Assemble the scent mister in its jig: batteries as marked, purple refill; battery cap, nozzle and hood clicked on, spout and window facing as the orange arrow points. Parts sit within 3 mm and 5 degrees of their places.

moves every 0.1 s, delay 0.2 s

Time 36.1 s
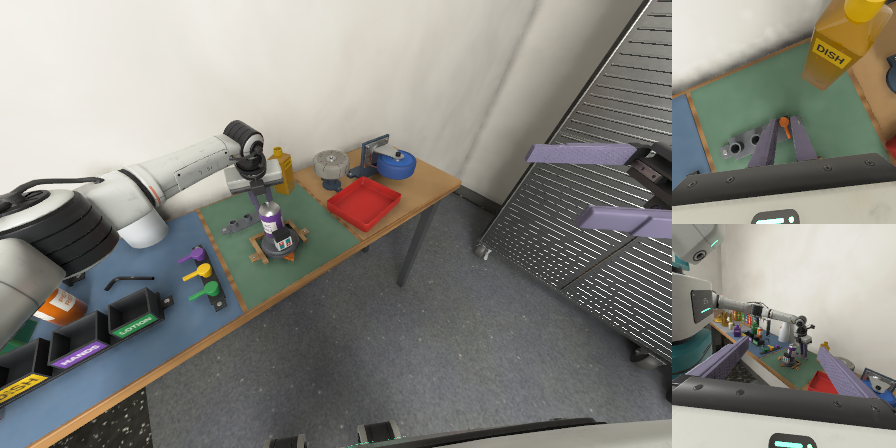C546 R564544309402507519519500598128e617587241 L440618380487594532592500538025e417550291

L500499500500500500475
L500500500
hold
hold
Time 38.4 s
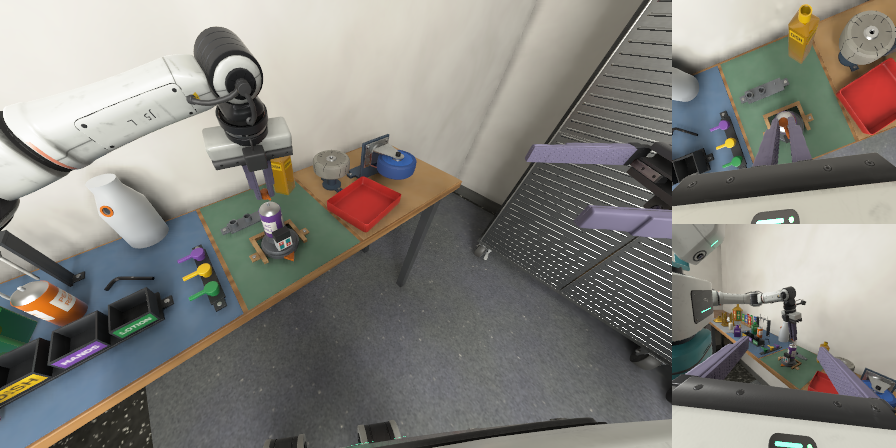C546 R564544309402507519519500598128e617587241 L456583350487594531592500539016e404535287

hold
L500500500
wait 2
L500504500501499501500
L500508500501497501500
L500510500
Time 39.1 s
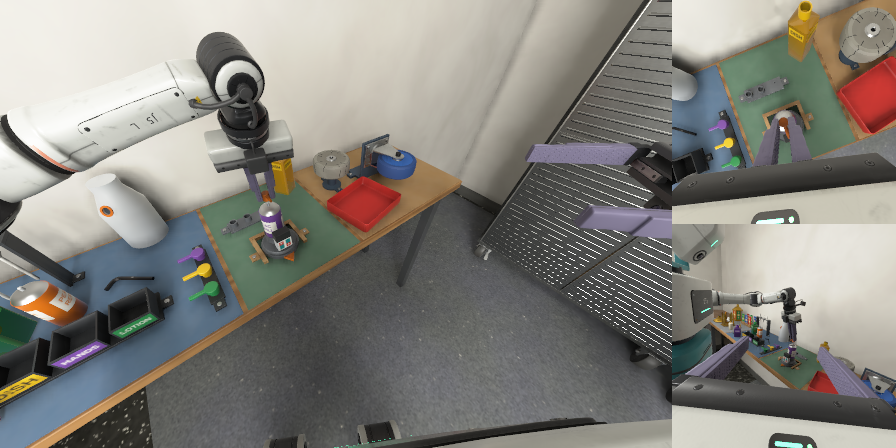C546 R564544309402507519519500598128e617587241 L456583350486594532592500540016e404535287

L500510500
L500511501
L500512501
L499515500
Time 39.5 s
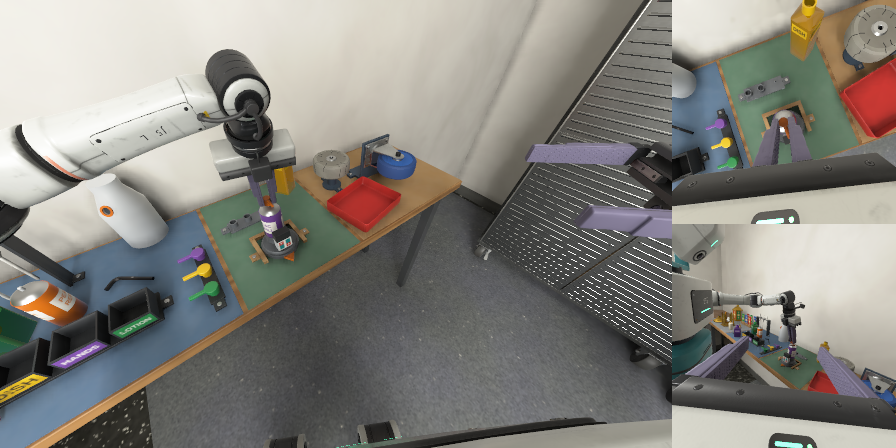C546 R564544309402507519519500598128e617587241 L456587350485593532591500542016e404537287

L499518501
L499518501
L499515500498500500500
hold
